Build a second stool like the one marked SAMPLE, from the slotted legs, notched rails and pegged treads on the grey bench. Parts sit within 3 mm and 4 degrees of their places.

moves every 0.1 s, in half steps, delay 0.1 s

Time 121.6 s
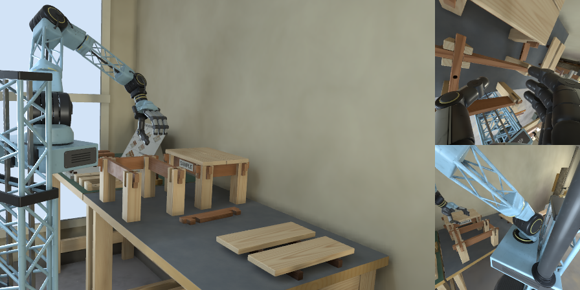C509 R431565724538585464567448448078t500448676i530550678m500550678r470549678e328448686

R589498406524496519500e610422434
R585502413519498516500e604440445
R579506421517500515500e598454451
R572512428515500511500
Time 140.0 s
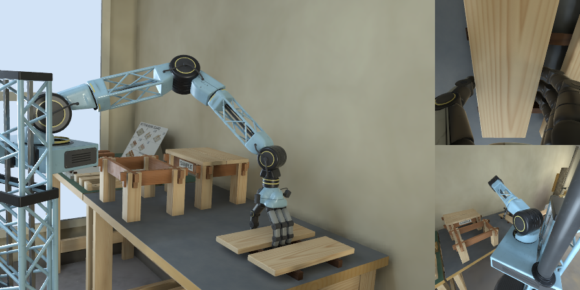C509 R554632607501600499557498418123t500425677i530571678m500571678r470571678e469496650

R500492500t500531501i500482501m500482501r500482501
R500476500
R496450502500498500500e484472512
R488422509500494500500
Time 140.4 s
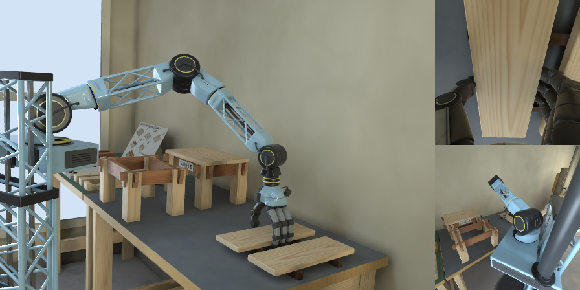C509 R554630607501600499557499418122t500425677i530570678m500570679r470570678e469495650

R471404522500486500500
R451396541503476499500
R432396557504466500500
R420402567504462500500
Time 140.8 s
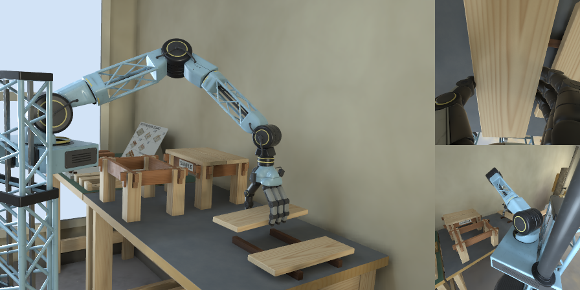C509 R547612613502600501566499425122t500425677i530570678m500570679r470570678e461481653

R416412573504460500500e414398520
R412420576504458500500e412406516
R409424577506458501500e411410510
R408426578506458501500
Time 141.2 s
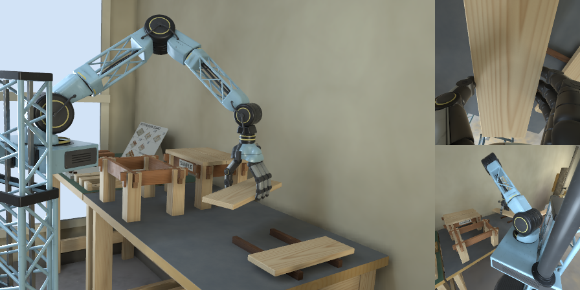C509 R530595627503600504585500447122t500425677i530570678m500570679r470570678e444459656

R407428580503460502500
R406432582503460502500
R405436584503460502500
R405438584503462502500
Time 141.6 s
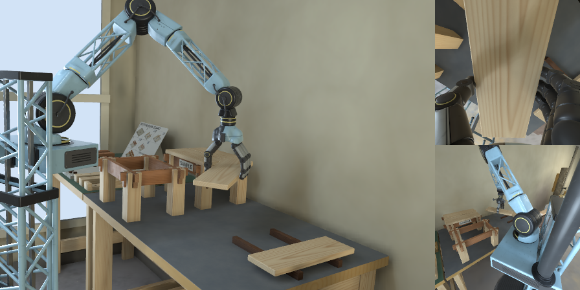C509 R511582643501600508596501472122t500425677i530570678m500570679r470570678e425442656

R404442585502462501500e406444491
R403446587499464502500
R402452589499466502500
R401454590499468502500
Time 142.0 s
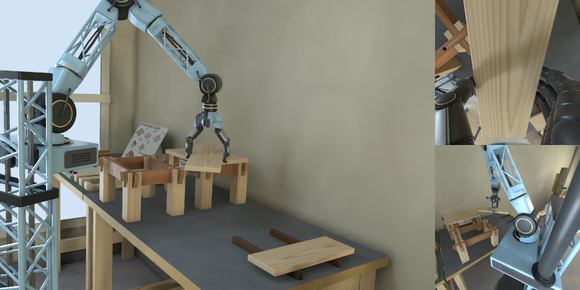C509 R492571660500600508600500498122t500425677i530570678m500570679r470570678e406430654

R399462589500468500500
R397468593498468499500
R396478592497468498500
R396486592496470500500
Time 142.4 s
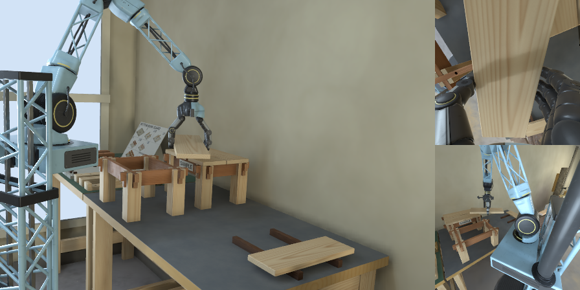C509 R472564678499600507598499520122t500425677i530570678m500570679r470570678e389422649

R394498591496470500500e441492505
R394508591495470497500
R395526589495470497500
R398542584497472498500
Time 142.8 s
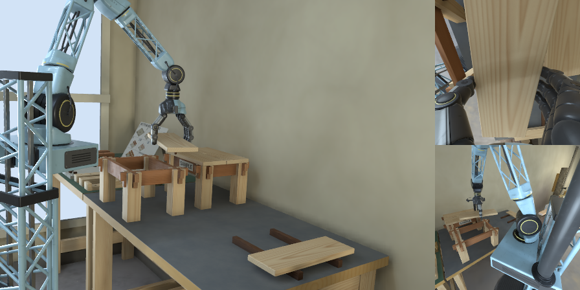C509 R451565696501600503592498540122t500425677i530570678m500570679r470570678e377420650

R417558567498476499500
R440564548498482499500
R466558526500488500500
R486544513
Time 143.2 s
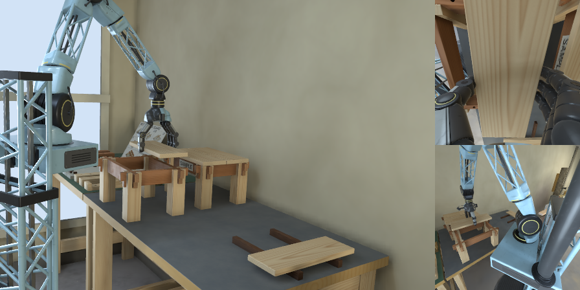C509 R435577708502600501584498554122t500425677i530570678m500570679r470570678e372423658

R496526502
hold
R498500499500500500500
hold
